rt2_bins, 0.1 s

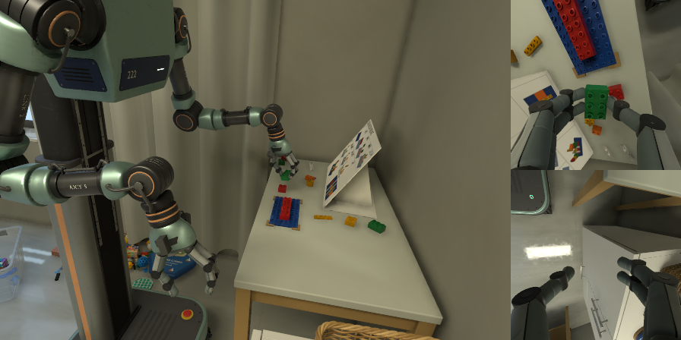R 333 -279 105, 34 -9 -93, 94 10 33, 62, tips 0 -40 146, 12 39 147, -12 39 147. L 470 352 100, 30 9 -95, -88 41 -24, 25, tips 0 22 145, 12 -21 147, -12 -21 146. Base. Camera 517 -717 569, -14 91 -40, 98 18 6

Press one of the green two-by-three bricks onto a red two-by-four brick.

0 128 128 128 128 128 128 130 128 128 128 128 128 128 128 128 128 131 119 126 121 140 141 233 128 128 128 128 128 128 128 128 128 128 128 128
